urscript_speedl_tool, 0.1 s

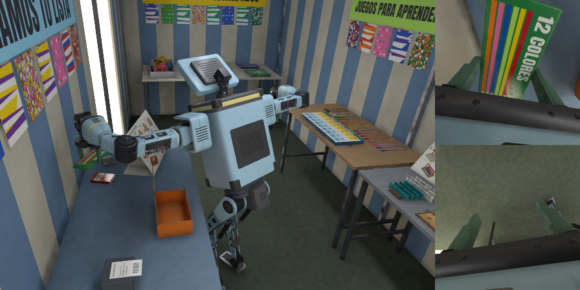R 452 871 2158, 0 100 -1, 44 -1 -90, 94. L -610 794 1349, 0 100 -1, 98 0 -20, 84. Base. Camera 1041, 2 46 89, 100 -4 0

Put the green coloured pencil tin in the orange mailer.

speedl(in_tool([0.000, 0.000, 0.000, 0.00, 0.00, 0.00]), a=5) # right
rq_move(38) # right
speedl(in_tool([0.000, 0.000, 0.000, 0.00, 0.00, 0.00]), a=5) # left
rq_move(82) # left
set_base([0.013, -0.008, 0.25])
